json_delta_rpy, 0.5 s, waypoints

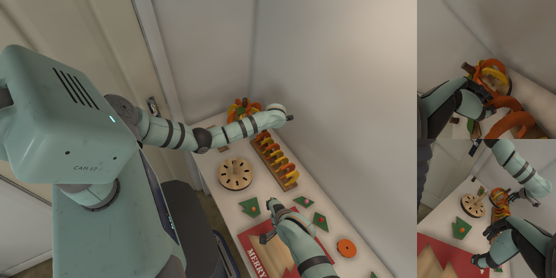R 358 -67 152, 0 0 -100, 34 94 0, 42, tips 13 12 105, 18 66 105, 3 67 105. L 536 296 127, 0 0 -100, -1 -100 0, 4, tips 13 -31 104, 21 -48 105, 5 -48 105. Base. Camera 132 -233 936, 17 57 -80, 91 -41 -10

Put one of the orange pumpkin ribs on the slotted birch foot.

{"right": {"position": {"x": -0.3, "y": -0.1, "z": 0.1}, "thumb": {"thumb_x": 0.2, "thumb_y": 0.3, "thumb_z": 0.0}, "middle": {"middle_x": 0.0, "middle_y": 0.1, "middle_z": 0.0}}, "left": {"position": {"x": -44.7, "y": -3.8, "z": 46.2}, "rotation": {"roll": 0.1, "pitch": 12.6, "yaw": -17.6}, "grip": 0.00, "thumb": {"thumb_x": 1.9, "thumb_y": -12.7, "thumb_z": -5.1}, "index": {"index_x": -1.2, "index_y": 5.2, "index_z": -1.7}, "middle": {"middle_x": -0.3, "middle_y": 5.7, "middle_z": -2.6}}, "base": {"forward": 0.1, "left": 0.0, "turn_left": 0.0}}
